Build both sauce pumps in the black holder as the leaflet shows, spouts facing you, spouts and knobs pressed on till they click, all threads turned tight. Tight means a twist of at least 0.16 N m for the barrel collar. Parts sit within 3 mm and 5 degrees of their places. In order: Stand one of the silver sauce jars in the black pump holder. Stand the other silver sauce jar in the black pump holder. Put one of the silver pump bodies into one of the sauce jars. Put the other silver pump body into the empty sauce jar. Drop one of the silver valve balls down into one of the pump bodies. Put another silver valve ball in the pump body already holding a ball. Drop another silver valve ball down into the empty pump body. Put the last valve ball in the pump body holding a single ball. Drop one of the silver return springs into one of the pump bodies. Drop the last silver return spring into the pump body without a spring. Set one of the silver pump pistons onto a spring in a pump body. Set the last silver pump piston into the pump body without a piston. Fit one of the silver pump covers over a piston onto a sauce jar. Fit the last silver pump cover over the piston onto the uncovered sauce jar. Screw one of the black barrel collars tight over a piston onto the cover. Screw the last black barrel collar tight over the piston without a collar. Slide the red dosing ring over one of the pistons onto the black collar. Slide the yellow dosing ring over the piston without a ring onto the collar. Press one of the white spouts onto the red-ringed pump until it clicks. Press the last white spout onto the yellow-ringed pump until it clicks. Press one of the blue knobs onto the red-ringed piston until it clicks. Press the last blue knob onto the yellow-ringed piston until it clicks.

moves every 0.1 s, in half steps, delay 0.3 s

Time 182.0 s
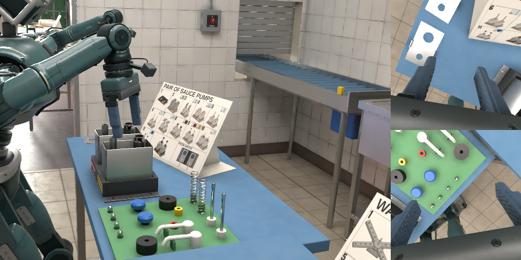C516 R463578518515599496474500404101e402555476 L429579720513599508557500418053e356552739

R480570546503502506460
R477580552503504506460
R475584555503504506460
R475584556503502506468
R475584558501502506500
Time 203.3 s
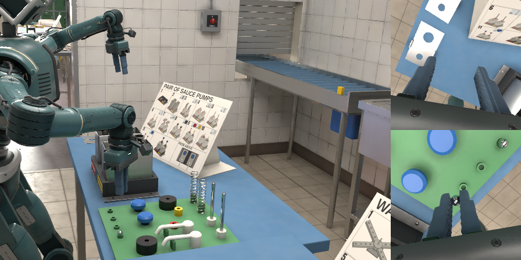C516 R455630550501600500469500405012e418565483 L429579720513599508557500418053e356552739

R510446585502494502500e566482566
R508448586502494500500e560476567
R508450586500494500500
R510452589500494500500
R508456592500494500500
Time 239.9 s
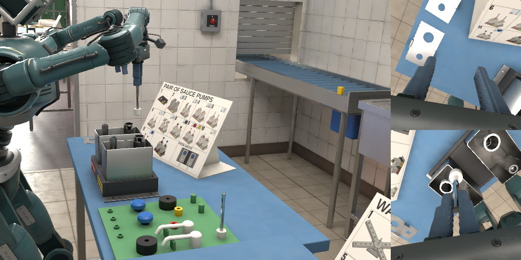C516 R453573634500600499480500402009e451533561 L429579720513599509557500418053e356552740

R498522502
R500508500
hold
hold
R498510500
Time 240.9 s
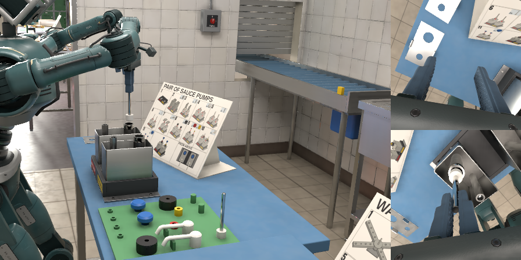C516 R447582643500600500482500402009e450537568 L429579720513599508557500418053e356552739

hold
hold
hold
R500518500
R500538500
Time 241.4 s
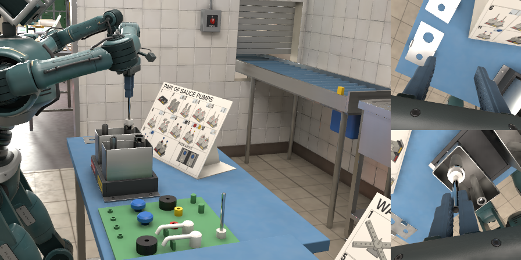C516 R447586643500600500482500402009e451539568 L429579720513599508557500418053e356552739

R502548500
R502546500
R500536500
R500522500
R500510500
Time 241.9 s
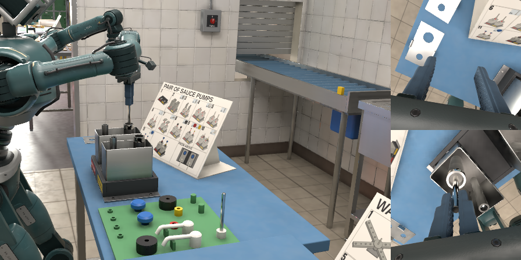C516 R447594643500600500482500402009e452542568 L429579720513599508557500418053e356552739

R500504500498500500517
hold
R500502500
hold
R500496500
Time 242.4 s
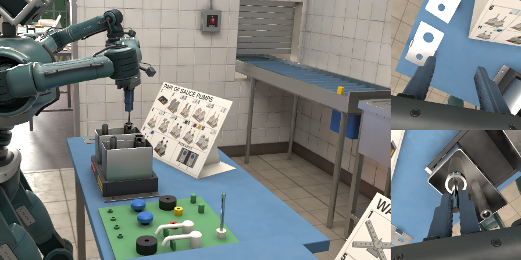C516 R447598643500600500482500402015e452545568 L429579720513599508557500418053e356552739

R500480500
R500460500
R502448498
R505446491
R519458470502504502500
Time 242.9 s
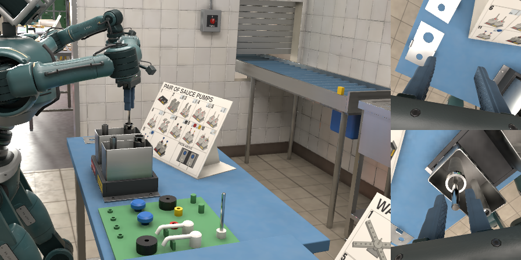C516 R447595643500600499482499402026e452544568 L429579720513599508557500418053e356552739

R537478444500508500508
R549496425500510500500
R555506417500510500500
R558514412500510500500
R558518412498512500500
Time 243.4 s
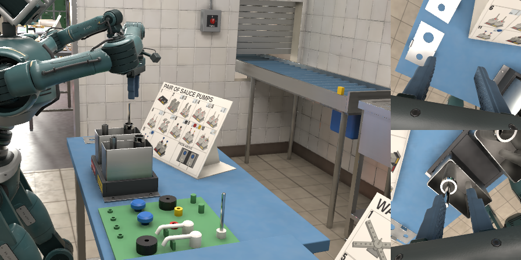C516 R452585634500600500478500402033e452539561 L429579720513599508557500418053e356552740

R558520412498512500500e495510422
R556522413500512500500
R556522413500512500500
R558524414500512500500
R558524414500512500500
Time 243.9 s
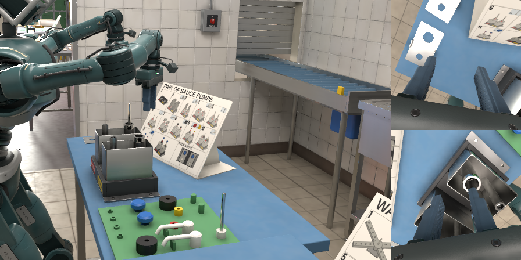C516 R468589611500600500468500405034e453543539 L429579720513599508557500418053e356552740

R556526415498510500500
R556526415498510500500
R556526415500512500500
R556526415500512500500
R556528415500512498500
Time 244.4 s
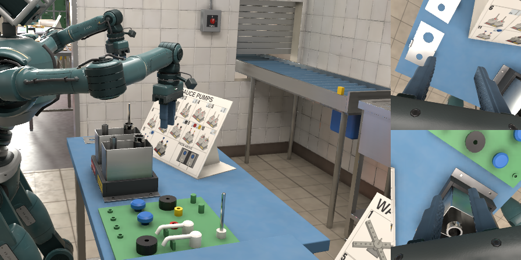C516 R484596587499600500458500409034e450548522 L429579720513599508557500418053e356552739

R556528415500510498500
R556528415500510500500e490508481
R556528415498512500500e495504490
R556528415498512498500
R557528417500512498500
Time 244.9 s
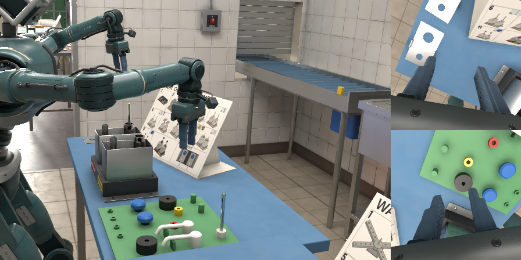C516 R500603563500600501449500414034e446553512 L429579720513599508557500418053e356552739

R556530415500512500500
R553528419500510500500
R550526427500508498500
R539520444500508498500
R527514463
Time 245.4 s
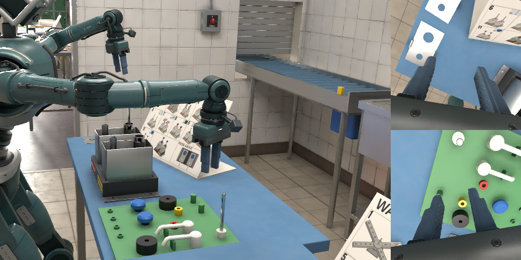C516 R516611540499600500439500420034e446556511 L429578720513599508557500418053e356552739

R514506483498502498500
hold
hold
R500514504
R500530504
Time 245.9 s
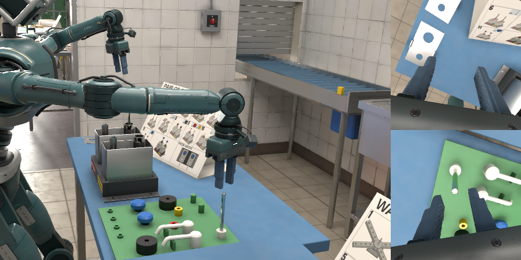C516 R523616528500600500436500423034e449559517 L429579720513599508557500418053e356552739

R500540502
R500540500
R502536502
R500532502
R500520500
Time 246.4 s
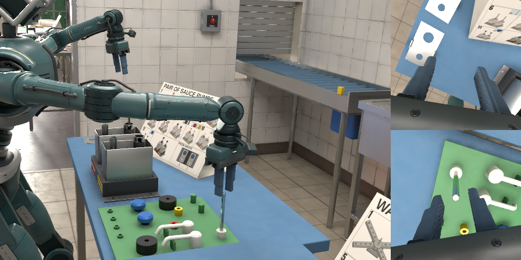C516 R523622529500600500436500423034e449561518 L429579720513599508557500418053e356552739

hold
hold
R500498500500500500466
hold
hold
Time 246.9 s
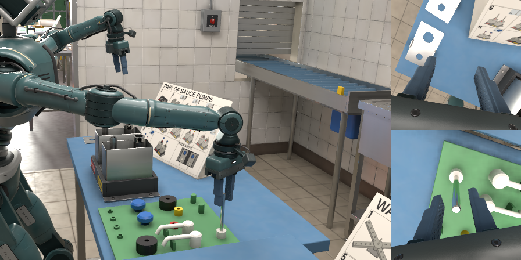C516 R523628529500600500436500423034e449564519 L429579720513599508557500418053e356552739

R500500500
hold
hold
hold
hold
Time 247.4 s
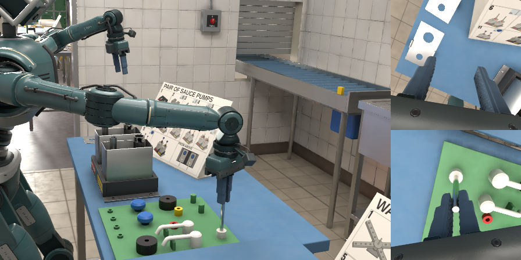C516 R523628529500600500436500423009e449564519 L429579720513599508557500418053e356552739

R500484502
R496464504
R484446520500496500500
R469438539500492500500
R457436554500490502500
R448438565502488502500
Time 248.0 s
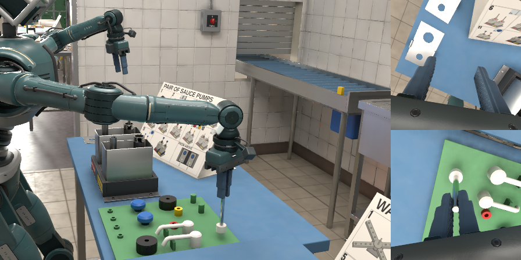C516 R523622530500600500436500423009e449562518 L429579720513599508557500418053e356552739

R444442571502486500500
R443444576500486500500
R441446576500486502500
R441448576500486502500e498472502
R441448578502486502500
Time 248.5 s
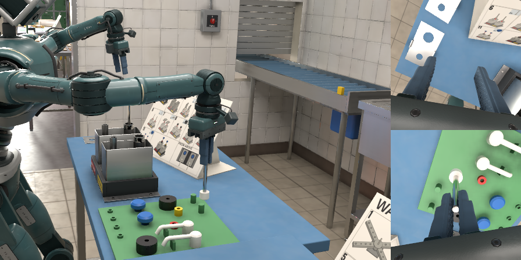C516 R510606546501600500445500417009e444555509 L429579720513599508557500418053e356552739

R441452578500486502500
R439454578500484502500
R439454578500484502500
R439456578500486502500
R439456580502486500500
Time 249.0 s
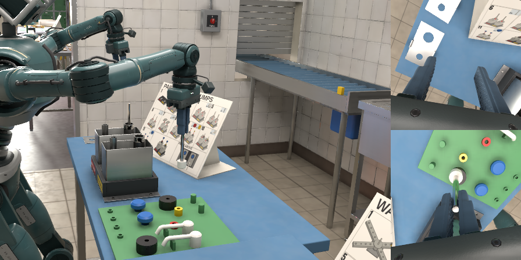C516 R493592567500600499457500410009e444548510 L429579720513599508557500418053e356552740

R439460580502484500500
R437462580500484500500e512468547
R435466580500486502500
R437470580500486502500
R444482571500486500500
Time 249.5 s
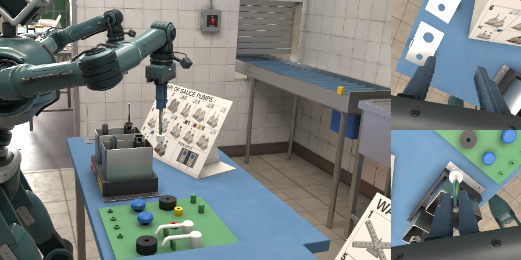C516 R476580589500600500470500405009e448542519 L429579720513599508557500418053e356552740

R455498558500488500500
R473514537
R489526515
R498520502
hold
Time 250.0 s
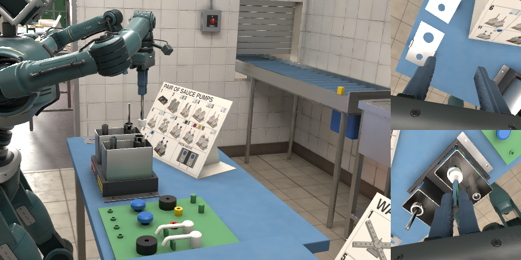C516 R461575607500600499482499402009e451536534 L429579720513599508557500418053e356552739

R500500500500498500500
hold
hold
hold
hold
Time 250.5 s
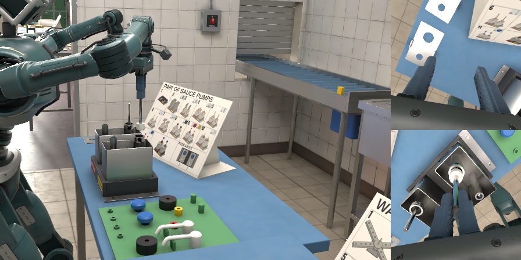C516 R460579608500600500483500401009e451538535 L429579720513599508557500418053e356552739

R500500498
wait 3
R496510500
R492522501
R494524501
R498520500
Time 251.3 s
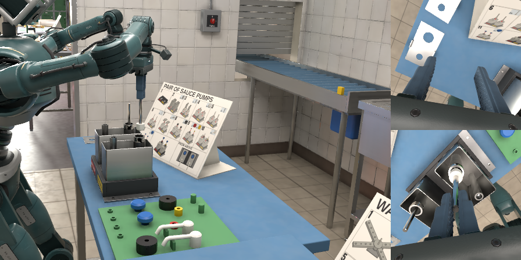C516 R460579608500600500483500401009e451538535 L429579720513599508557500418053e356552739

R500518500
R500514500
R500508500
hold
hold
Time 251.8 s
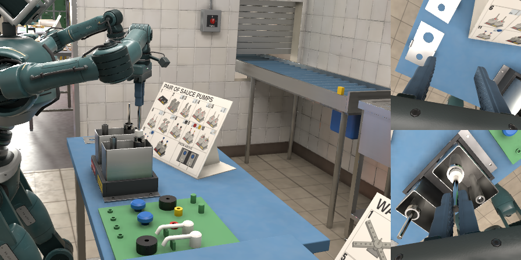C516 R459585608500600500483500401009e452541534 L429579720513599508557500418053e356552739

hold
R500518500 L501510508500488500540
R500536500e502510496 L503522516498472502540
R500548500 L507534528498454502540
R502546500 L505544536498442502540
R500536500 L504550540496434502536
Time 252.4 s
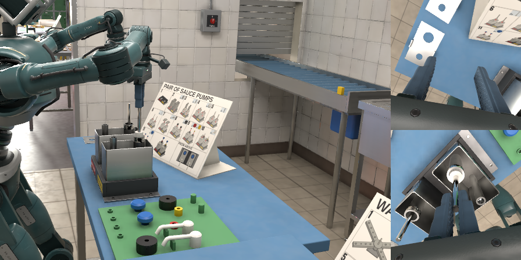C516 R459587608500600500483500401009e452542534 L429579721513599509560500420056e356552740

R500522500 L504550540496432502500
R500510500 L502550542496430500500
R500502500500502500517 L504550542496430500500
R500502500 L504552542496430500500
R500498500 L506552540496432500500
